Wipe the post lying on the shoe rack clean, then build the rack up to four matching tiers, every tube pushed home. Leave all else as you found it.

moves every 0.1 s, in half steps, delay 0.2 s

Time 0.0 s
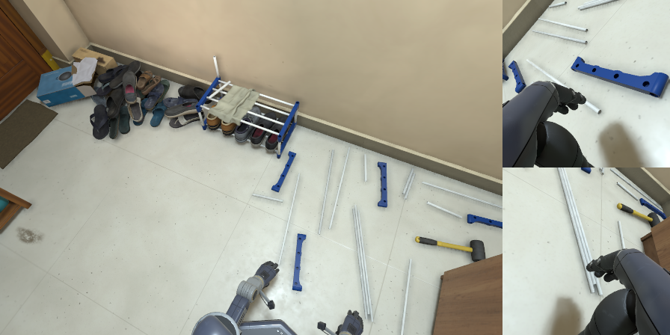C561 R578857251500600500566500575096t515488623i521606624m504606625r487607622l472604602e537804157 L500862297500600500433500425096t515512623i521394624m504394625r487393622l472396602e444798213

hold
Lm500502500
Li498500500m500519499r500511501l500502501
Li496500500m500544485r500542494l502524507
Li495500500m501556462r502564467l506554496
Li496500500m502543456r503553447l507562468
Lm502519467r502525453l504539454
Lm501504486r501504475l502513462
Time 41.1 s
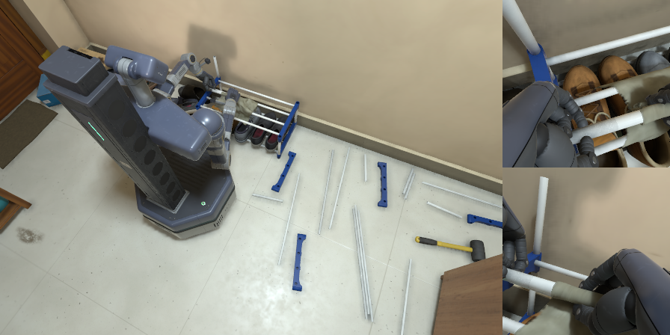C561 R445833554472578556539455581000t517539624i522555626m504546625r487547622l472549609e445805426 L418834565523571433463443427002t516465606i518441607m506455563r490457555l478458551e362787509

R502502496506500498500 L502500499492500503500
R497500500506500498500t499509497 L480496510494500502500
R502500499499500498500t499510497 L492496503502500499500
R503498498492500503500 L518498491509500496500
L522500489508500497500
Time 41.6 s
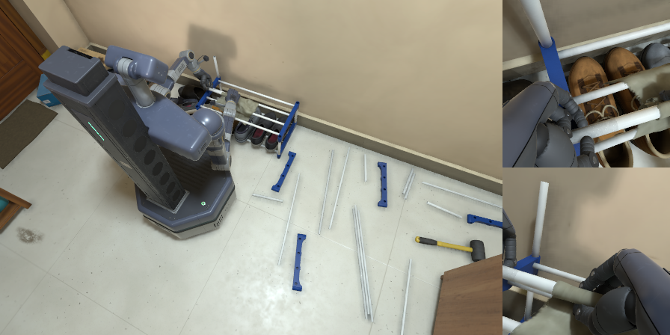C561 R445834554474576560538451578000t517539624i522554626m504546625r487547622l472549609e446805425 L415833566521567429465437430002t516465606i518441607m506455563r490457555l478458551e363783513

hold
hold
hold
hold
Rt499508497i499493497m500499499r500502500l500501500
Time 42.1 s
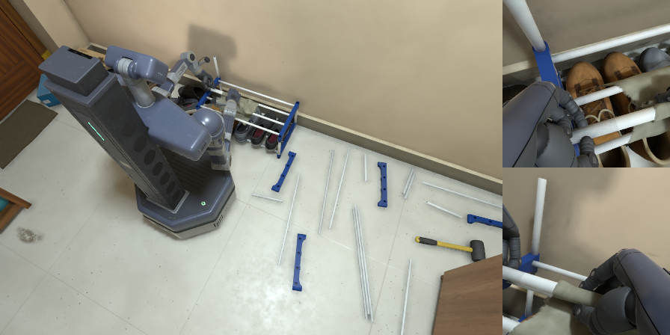C561 R445834553473577558539454580000t517539624i522555626m504546625r487547622l472549609e445805425 L418834565522570432464441428002t516465606i518441607m506455563r490457555l478458551e363785511

Rt499497499i500504499m500511501r500508500l498508501 Lt504482490i504518487
Rt498484501i499516500m500525503r499522501l498520501
Rt498478501i499517500m500527501r500523500l499523501
Ri499519500l502522499
Ri500510499m500510498r501509499l503509499
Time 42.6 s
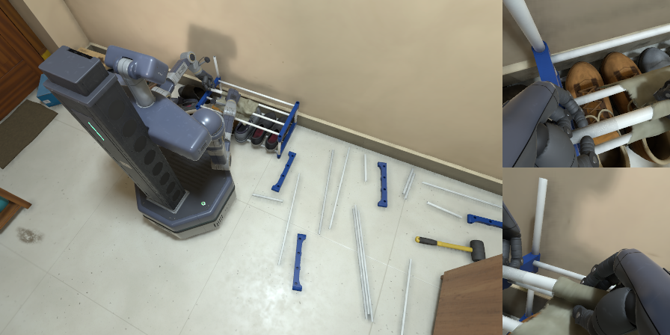C561 R445834553473577558539454580016t516532624i522563626m504562627r487560623l471562611e445805425 L418834565522570432464441428002t517465606i519441607m506455563r490457555l478458551e363785511

Ri500505500r501507499l501506499
hold
hold
Rr500501500
Rl500501500
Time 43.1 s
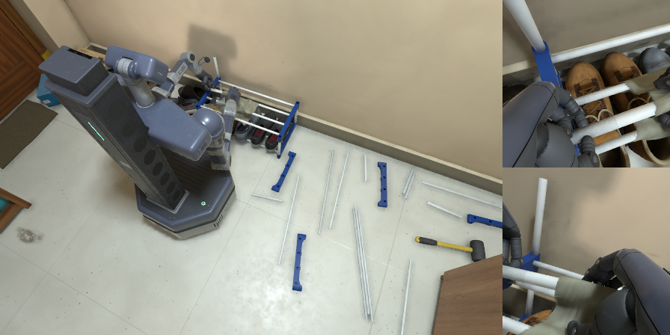C561 R445834553473577558539454580044t515517624i521576625m504577625r488576621l473578609e445805425 L418834565522570432464440428002t517465606i519441607m506455563r490457555l478458551e363785511

hold
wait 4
R500492500
R500476500
R500460500
R500448497
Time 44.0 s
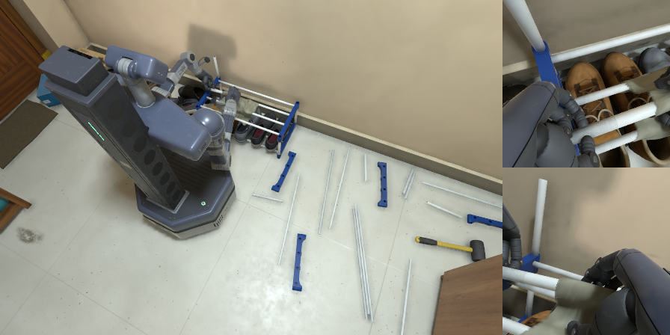C561 R445832553473577557539454580045t515517624i521576625m504577625r488577621l473579609e445805425 L418834565522570432464440428002t517465606i519441607m506455563r490457555l478458551e363785511

R504440495 L492496503
R512434493 L479494509
R518434491 L465490517
R517444490 L451486525
R514460492 L443480528
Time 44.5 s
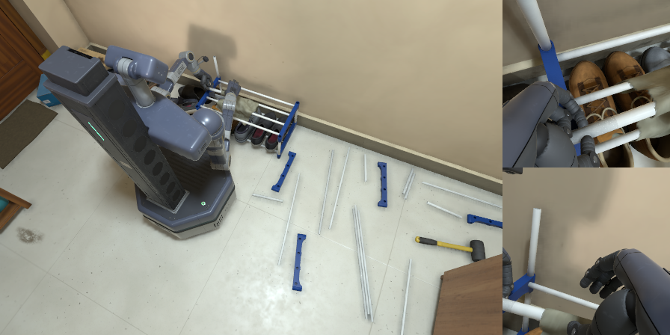C561 R447817552473577558539454580045t515517624i521576625m504577625r488577621l473579609e445805425 L415833566522570432464440428002t517465606i519441607m506455563r490457555l478458551e362785511

L439474529
R502494499 L442470526
L453472523
L468480514
L486490505
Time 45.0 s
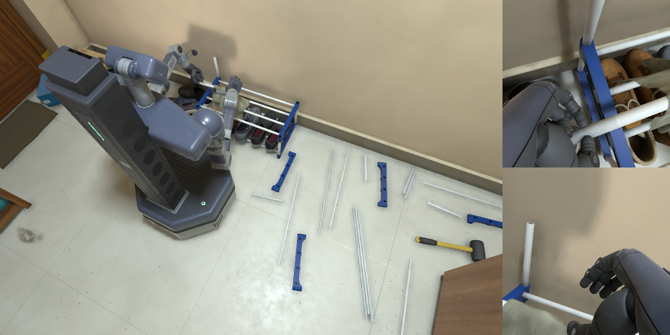C561 R449810551473577558539454580045t515517624i521576625m504577625r488577621l473579609e445805426 L400827574522570432464441428002t518465606i519441607m506455563r490457555l478458551e357782515

L497496500
hold
hold
hold
hold
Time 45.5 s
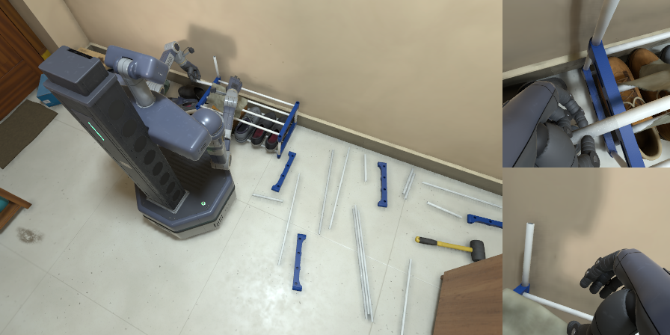C561 R449810551473577558539454580045t515517624i521576625m504577625r488577621l473579609e445805426 L397825575522570432464441428002t518465606i519441607m506455563r490457555l478458551e355780517

hold
hold
hold
hold
hold
